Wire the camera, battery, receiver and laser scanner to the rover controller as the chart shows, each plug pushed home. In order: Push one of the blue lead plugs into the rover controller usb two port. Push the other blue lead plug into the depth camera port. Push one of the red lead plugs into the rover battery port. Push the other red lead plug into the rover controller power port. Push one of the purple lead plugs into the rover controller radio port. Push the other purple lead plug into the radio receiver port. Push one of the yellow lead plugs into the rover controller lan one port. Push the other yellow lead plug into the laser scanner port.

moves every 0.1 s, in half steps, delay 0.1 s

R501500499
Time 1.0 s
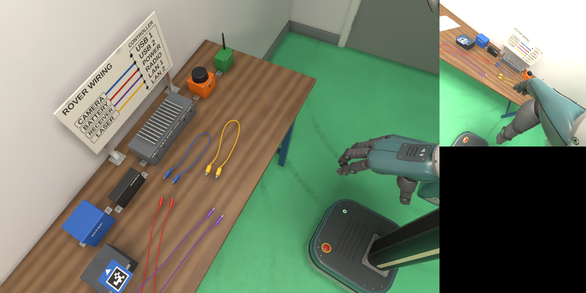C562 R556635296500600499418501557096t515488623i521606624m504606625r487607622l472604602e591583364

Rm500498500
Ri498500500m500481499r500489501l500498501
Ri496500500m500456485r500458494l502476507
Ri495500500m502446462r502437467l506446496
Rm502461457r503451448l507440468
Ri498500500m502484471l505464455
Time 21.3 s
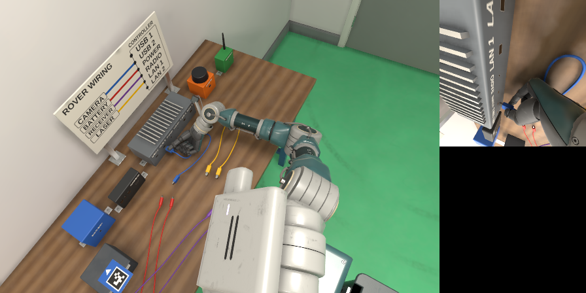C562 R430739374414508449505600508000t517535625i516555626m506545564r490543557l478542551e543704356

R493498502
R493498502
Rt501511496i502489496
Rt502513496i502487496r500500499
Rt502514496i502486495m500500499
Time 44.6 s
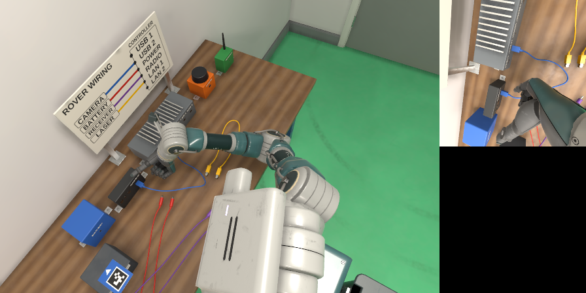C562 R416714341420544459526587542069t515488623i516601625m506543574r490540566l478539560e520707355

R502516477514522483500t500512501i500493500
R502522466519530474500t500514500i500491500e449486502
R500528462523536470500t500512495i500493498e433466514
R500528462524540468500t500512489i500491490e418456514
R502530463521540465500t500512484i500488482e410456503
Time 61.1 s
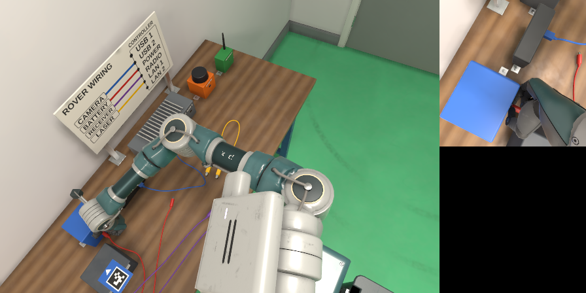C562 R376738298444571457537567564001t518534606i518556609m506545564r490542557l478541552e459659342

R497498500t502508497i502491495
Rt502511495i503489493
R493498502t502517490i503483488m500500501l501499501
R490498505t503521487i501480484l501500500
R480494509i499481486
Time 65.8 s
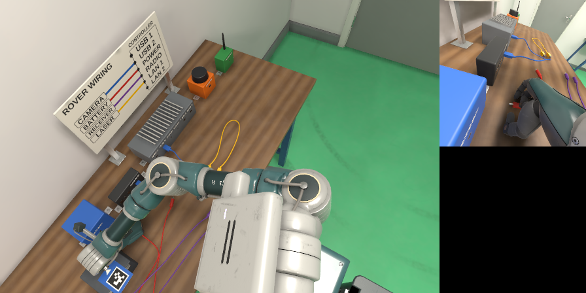C562 R395749306477595521567500575020t517523606i517571607m506544571r490540562l478539556e450669318

Rt500512497i501491497m500500499r500501499l500501500
Rt501517495i503486494m500500497r500500497l501500497
Ri502488495m500500497r500500497l501500497
Rt500493503i499507504m500500502r500500502l500500502
Rt499489503i498509505m500500502r500500502
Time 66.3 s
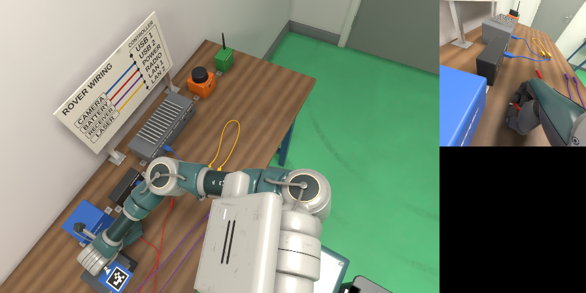C562 R395749306477595521567500575001t518535603i519560604m506544571r490540563l479539556e450669318

Rt499489503i498509504m500500502r500500502l500500502
Rt499496501i499502501m500500502r500500501l500500501
R503496500i500501500
R506480497500498500500t500501500e503498511
R511464494500494500500i500499500e509500525
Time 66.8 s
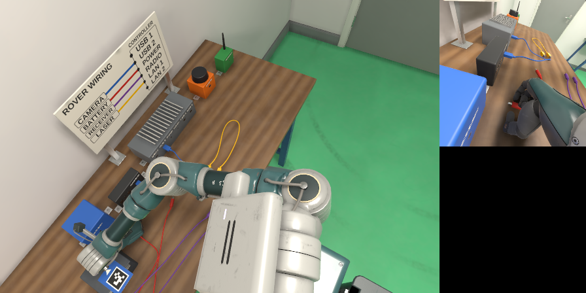C562 R395749306477595521567500575015t517525607i517568608m506543574r490540565l479539559e450669318

R532464483500480500500t500503499i500497499m500500499l500500499e517510540
R552474477500470500500t500501500i500499500m499500500l501500500e524518550
R550482476500472500500t500503499i500498499m500500499e524520542
R536488482500480500500t501500500i500500501m500500501e518518528
R518494489501490499500t500500501i500500501e509512511
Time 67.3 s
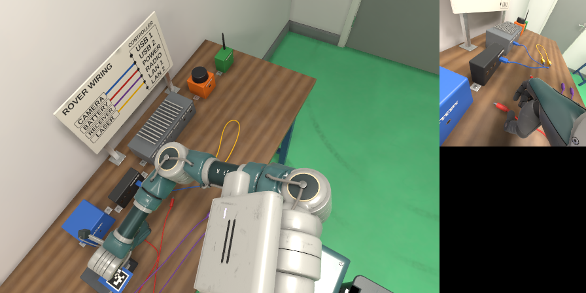C562 R403741302473595516552500585012t517527606i517567608m506543574r490540566l479539559e455672329

Rt500499500i500501500e503504503
R500500497500500500500i500500499
hold
R497500500
R486506506501508501500e503516491
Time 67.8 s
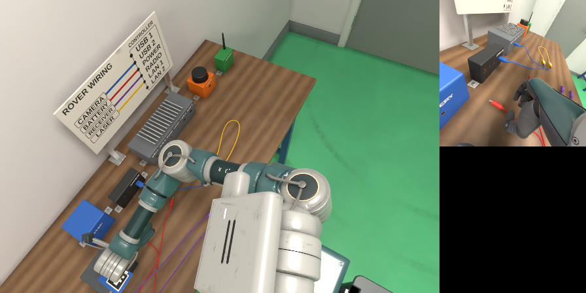C562 R405741301473595515548500588013t517527606i517567608m506543575r490540566l479539559e456673330

R475514512500514500500e502532480
R474520514500514500500e499528477
R478522512500512500500
R486520506
R496520502501502501500
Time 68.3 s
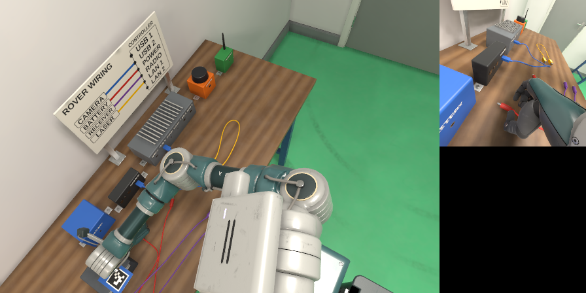C562 R399745304475595517557500582013t517527606i517567607m506543575r490540566l479539559e456678326

R500520500
R501520499
hold
hold
R501502499t500500501
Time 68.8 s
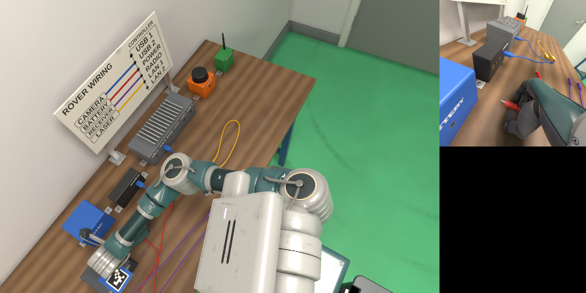C562 R399749304475595518558500582013t517527606i517567607m506543575r490540566l479539559e456680324

Ri500500501
Rt500503501i500497501
Rt500505500i500496500
Ri500495500
Ri501495500
Ri501495500
Rt500501500i501495500
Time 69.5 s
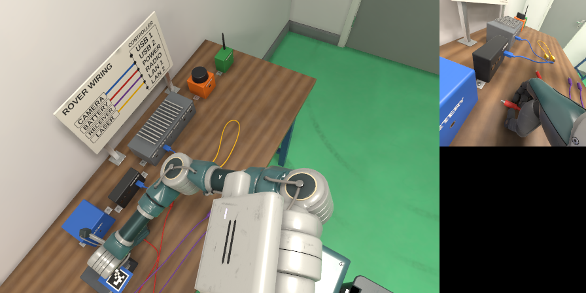C562 R399749305474595518557500582006t518532606i518562607m506543575r490540566l479539559e456680324

Rt500502500i500496500
Rt500503500i500496500
Rt500499500i499500500
Rt500502499i500498499m500500498r500500499l500500499
Ri500497498m500500497r500500497l500500497
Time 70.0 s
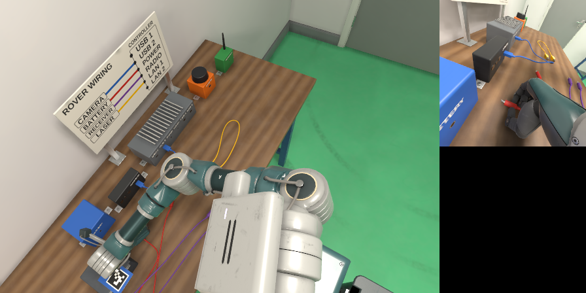C562 R399749305474595518557500582002t518533606i518557608m506543575r490540566l479539559e456680324

Rt500504499m500500497
Ri501496499m500500497r500500497l500500497
Rm500500497r500500497
Rm500500497r500500497l500500498
R501498499t500505498i500495498m500500497l500501498
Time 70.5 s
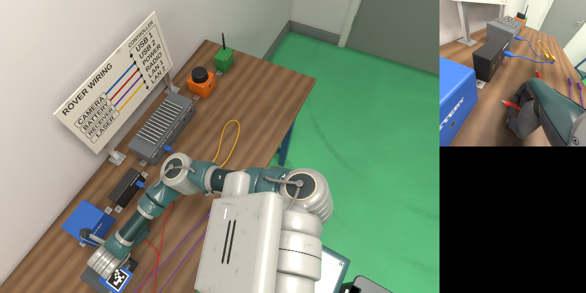C562 R399749304474595518557500582001t518534606i519557607m506544570r490540561l479539556e456680324

R501488499t500509496i501492496m500500497r500501498
R501474499t501510495i502491495m500500497l500501498
R503456497499500501500t501506497i501494497m500500497r500501498l500501498
R501444493493500504500t501504498i501495497
R502442480478498515500m500501498r499501498l500501499
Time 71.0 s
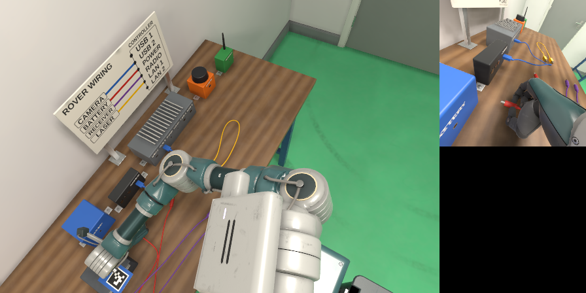C562 R399744304474595518557500582000t517535606i519556607m506544565r491541558l478541553e455678326

R505444469463496525500i501495498l500501499e519462562
R506454464454496531500m500501499r499501499e526454571
R500468467453496533500t501506498i501494497r500501499e536474570
R494500480452496531500t501507497i501493496
R489524495454496528500t501508496i501492495
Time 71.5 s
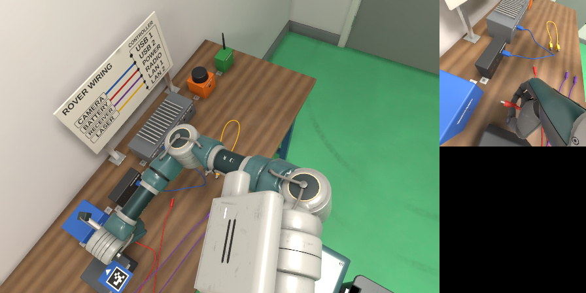C562 R398732297456589491552534578001t518535606i519557608m506545563r490542556l478542551e461669341

R487532505465496522500t501509495i501491494
R490526505476496516500t501511495i502490494
R494514500488498510500t501509496i502491495
R499504499t501508497i502492496
Rt501504498i501496498m500500499r500501499
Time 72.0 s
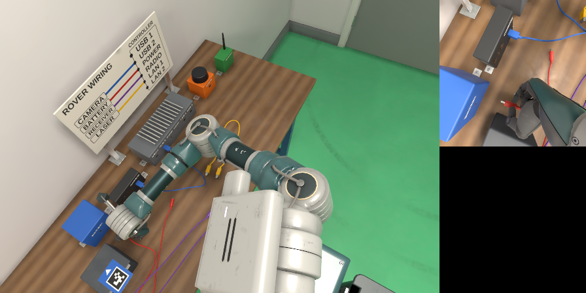C562 R395737295440571463539567563001t517535606i519556607m506545563r490543556l478542551e472677351

hold
R497502500
R482504505499500499500
R465506508497502497500
R454508511
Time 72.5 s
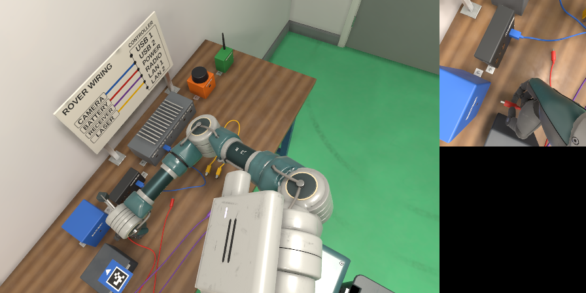C562 R393737296440570463539567563001t518535606i519557608m506545562r490543555l478542551e472677351

R452508507500502497500
R460506490500502497500
R471504476
R481504479
R490502490
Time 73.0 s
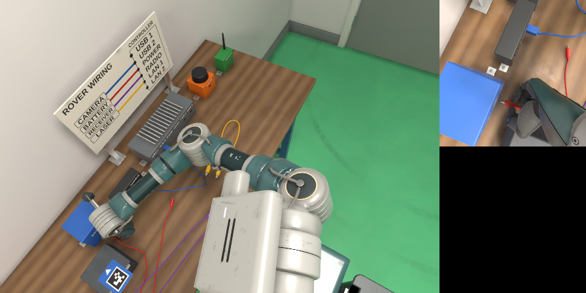C562 R382739296441572463542567562001t518535606i519557608m506545562r490543555l478542551e466677344

R496500496
hold
hold
hold
R500496500
hold
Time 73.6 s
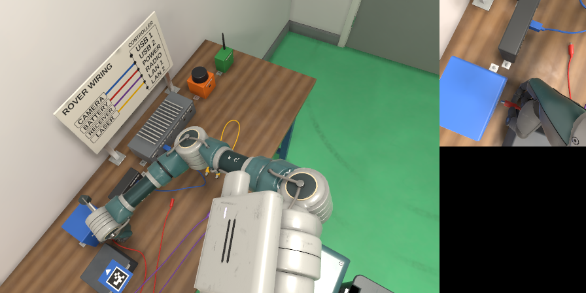C562 R381740295441572463542567562001t518535606i519557608m506545562r490543555l478542551e464677342

R497496500
R496498502
R494498500
R496500502
R493500502
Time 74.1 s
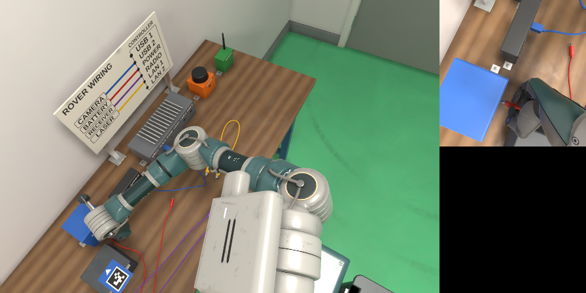C562 R380739295441572463542567562001t518535606i519557608m506545562r490543555l478542551e464677342

R492498503
R494498503i501494497m500500501
R496498502t501506498i501493496
Rt502507497i502492495
Rt502508497i502491495
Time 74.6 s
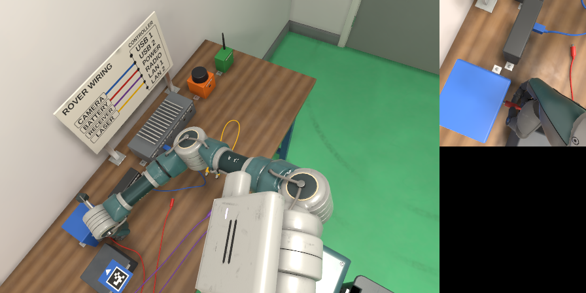C562 R379739296441572463542567562001t517535606i519557607m506545563r490543555l478542551e464676341

Rt503511495i502488493r500500501
R493498499t503518490i502482488
R491496497t503519489i503482487
R489496500t504520489i504481487
R489498503
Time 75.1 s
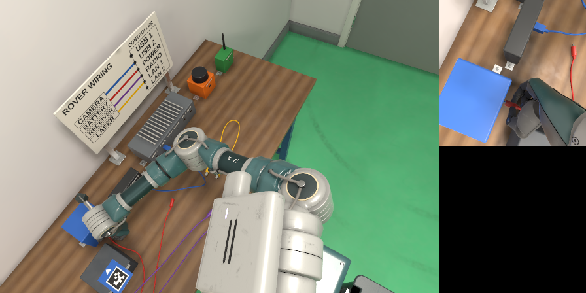C562 R378739296441572463542567562000t517536605i519556607m506545563r490543556l478542551e463676341

R490498505r500500499
hold
hold
R490498505
R487498505
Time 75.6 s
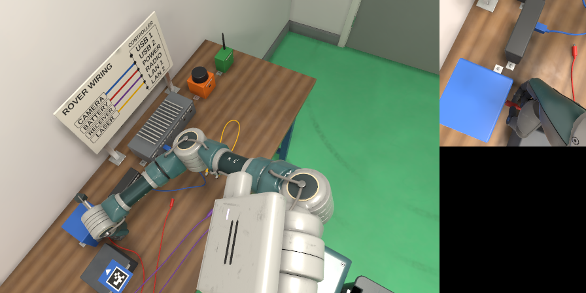C562 R378739296441572463542567562000t517536605i519557607m506545563r490543556l478542551e463676340

R486496506
R486496509
R486496509
hold
hold
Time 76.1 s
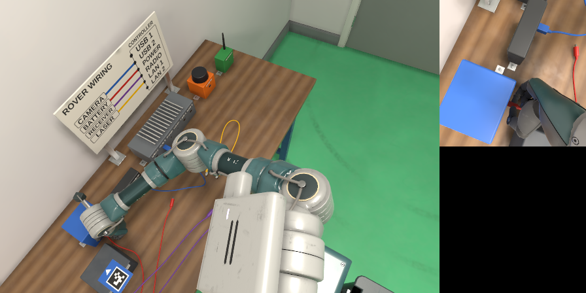C562 R377740297441572463542567561000t516537605i519557607m506545563r490543556l478542551e463676340

R496496502
R500498500
R503498497
R507498496
hold
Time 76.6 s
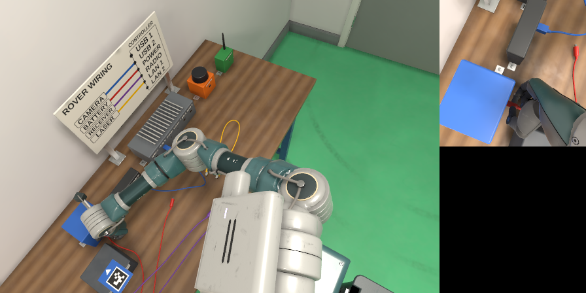C562 R377740296441572463542567562000t517536606i519557607m506545563r490543556l478542551e463676341

Rt503513493i503486491
R504498496t501505498i501495498
Rt499500500i500501500
Rt500499500
Rt500498500i500502499
Rt500498500
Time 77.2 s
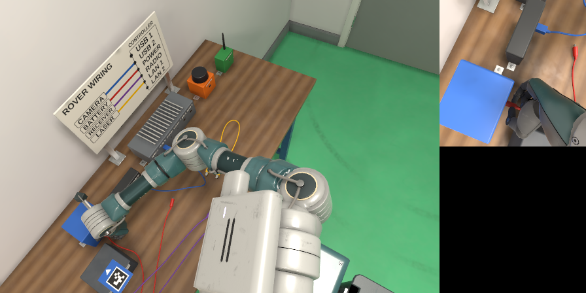C562 R377739296441572463542567562002t517534607i518558608m506545563r490543556l478542551e463676341

Rt499495501i499506500m500500502r500499501l500499501
Rt500495501i499507500m500499505r500499502l500500503
Rt500498499i499505500m500498507r500498506l500499504
Ri500501500m500499507r500499504l501497504
Rt500500499m500500506r500497504l501498505
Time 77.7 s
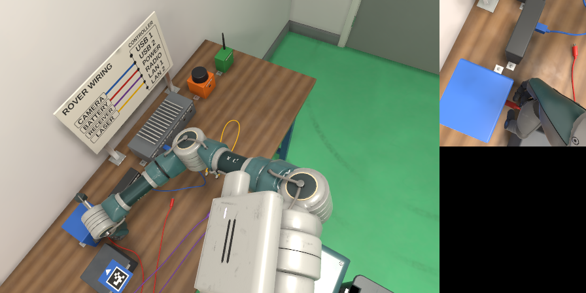C562 R377739296441572463542567562010t517529607i518565608m506544568r490542559l478541554e463676341

Rr500498503
Rr500499503
Rl500500502
hold
R503498500r500501501
R513486504r500501501
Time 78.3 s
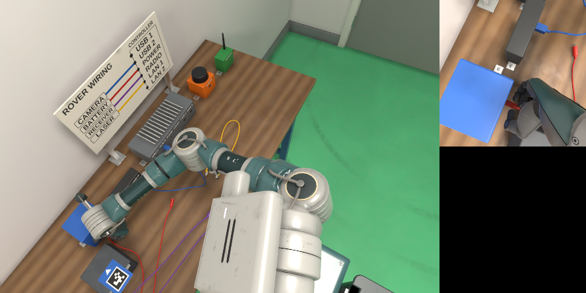C562 R377739296441572463542567562010t517529606i518565608m506543574r490539564l478539560e463676341

R522474509504500498500r500501501
R523466505514500491500
R517466497526498484500
R512466487537498478500
R511468483543498475500
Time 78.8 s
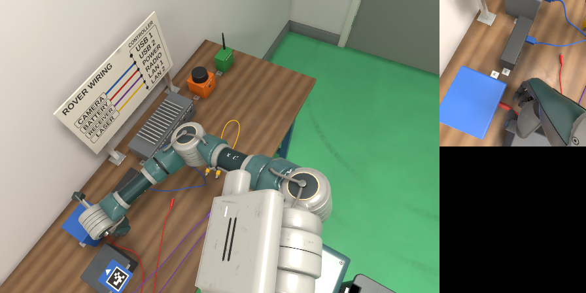C562 R382733298445578470545558568010t517529606i518565608m506543574r490540566l478539560e462671341

R511466483547498473500
R512468484546500472500
R517472488540504475500
R521480495533510479500
R537494507524524484500
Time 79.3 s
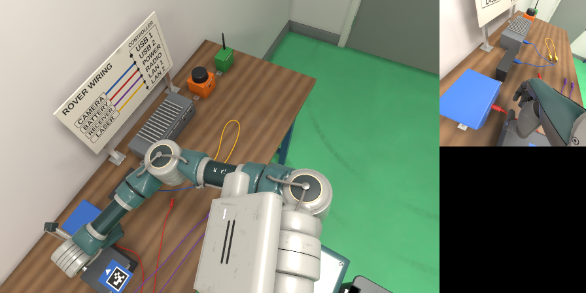C562 R385725296466594504554516583010t517529606i518565608m506543574r490540566l478539560e450661323

R553506517515538490500t500498500i500502500e497510486
R567518527508550494500e503502511
R576526533503558497500e510496531
R579526536501560499500e517504543
R579526538500562500500e523514552
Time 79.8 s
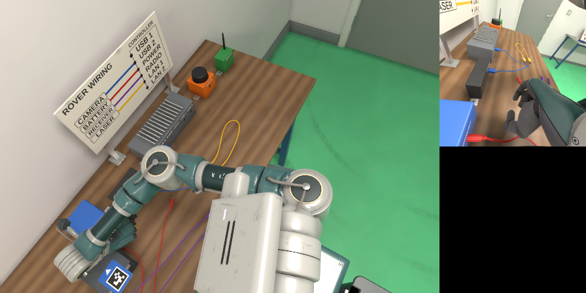C562 R400728302481595526581500559013t517527606i518567608m506544574r490540566l478539560e449661322

R580528537500562500500e527508559
R579528536499562499500e527492559
R573524533499560499500e527484556
R568522530500554500500e530482553
R553518522499542499500e530494544
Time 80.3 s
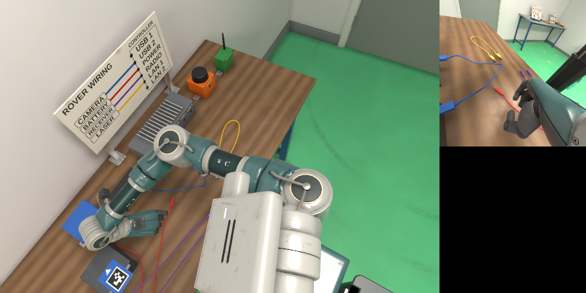C562 R421735312497594533600500507013t517527606i518567608m506544574r490540566l478539560e456661337

R536512514497528500500e522500532
R519508506500514500500
R506502500500506500500
hold
hold
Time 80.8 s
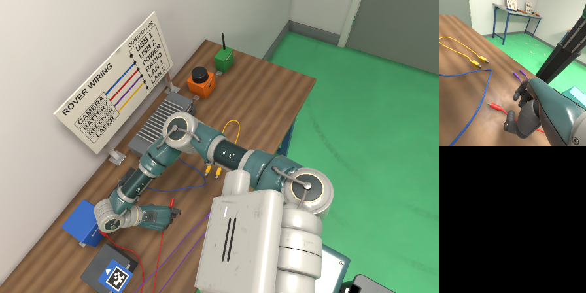C562 R430738316505594533599500485013t517527606i518567608m506544574r490540566l478539560e461660344

R503512514
R505526530
R505532535
R504532528
R503528517
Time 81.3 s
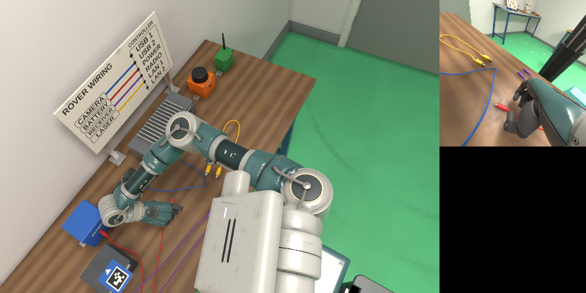C562 R431742321505595532599500484013t517527606i518567608m506544574r490540566l478539560e463662346

R503524506
R500522500
R500520497
R500512497
hold
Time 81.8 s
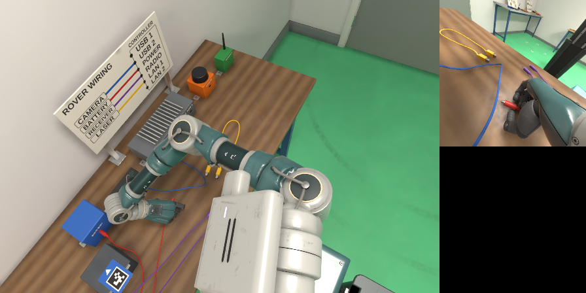C562 R431749324505595532599500484013t517527606i518567608m506544574r490540566l478539560e463666345

Rt500500501
hold
Rt500502501i500498501
Rt500505500i500495500
hold
Ri500495500
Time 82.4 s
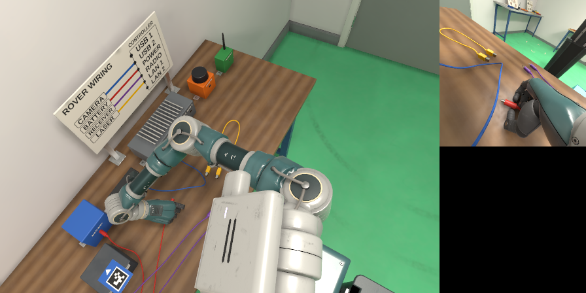C562 R431749324505595532599500485008t518530606i518564608m506544574r490540566l478539560e463666345

Ri501495500
Rt500501500
Rt500502500i501495500
Rt500503500i500496500
Rt500501500i499500500
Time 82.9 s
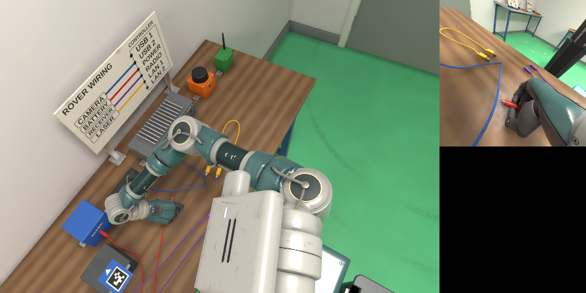C562 R431749324505595532599500485002t518533606i519558608m506544574r490540566l478539560e463666345

Rt500501499i500499499l501500499
Rt500503498i500497498m500500497r500500497l501500497
hold
Rt500503499m500500497r500500497l500500497
Rm500500497r500500497l500500498
Rt500501500i500497500m500500497l500500498
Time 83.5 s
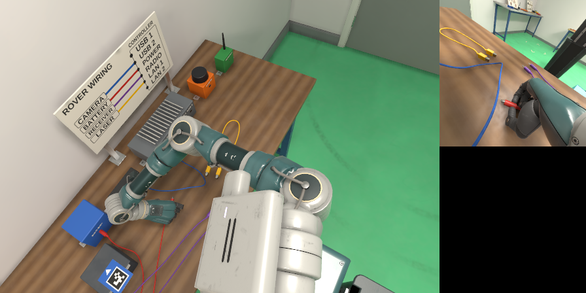C562 R431749324505595532599500485001t518534606i519557607m506544571r491540563l479539557e463666345

R501498499t500503499i501496499m500500497r499501498l500501498
R501490499t501507497i502492497m500500497
R501476499t501510495i502490495r500501498l500501498
R503458500500498500500t501506497i501494497m500500497r500501497l500501498
R504448507500494503500t501505498i500496498l500501498
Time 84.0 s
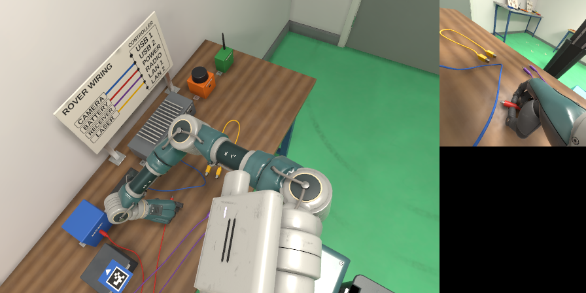C562 R431747324505595532599500485000t518534606i520556607m507544566r490541559l478540554e463665346

R517454535500480508500m500501498l500501498
R528468564500464514500r500501499
R535476585499452518500m500501499r500501499
R537480595498446520500
R539480596496446519500
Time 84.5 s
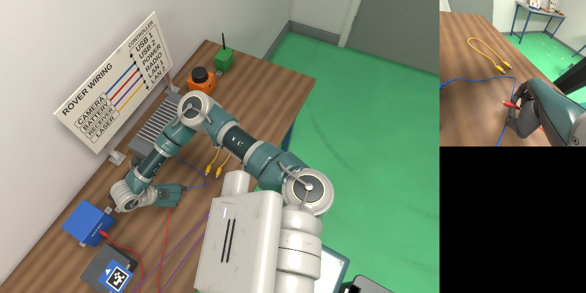C562 R435737337488594531599510509001t518534606i519556608m507545563r490542556l478542551e473654359

R539480596495446520500
R537478595494446519500t501506497i501494497
R536480594492446517500t500505497i500496497e637470549
R533484588491448516500e637480535
R528490578491452516500i501495497e630490523
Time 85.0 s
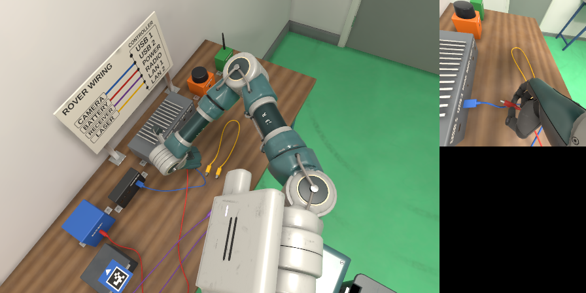C562 R444732363460591511579528554001t518534606i519556608m507545563r490543556l478542551e505644376

R513508556491458513500t501504498e591504511
R495526534493464510500t501505498e555524505
R486534517495472506500t500506498i501493497e530534503
R489530509496480504500t500507497i501492496
R494516503497490503500t501509495i502491495
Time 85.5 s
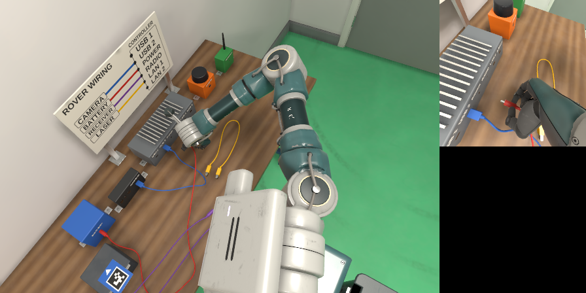C562 R446736376452587486552541575001t518535606i519556607m507545563r490543556l478542551e527646379

Rt501508496i501493496
Rt501504498i501496498
hold
hold
hold
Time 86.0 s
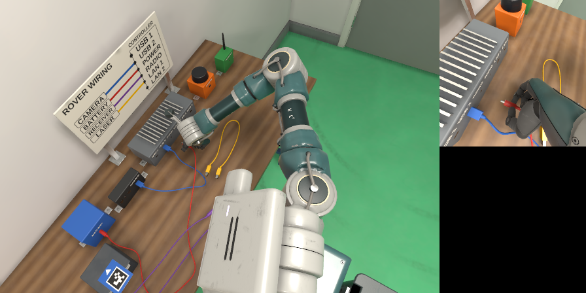C562 R445738376452586483548542577001t518535606i519556607m507545563r490543556l478542551e527648379

R500498497
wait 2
R483500509
R467504521
R463506522501502501500
R469504518
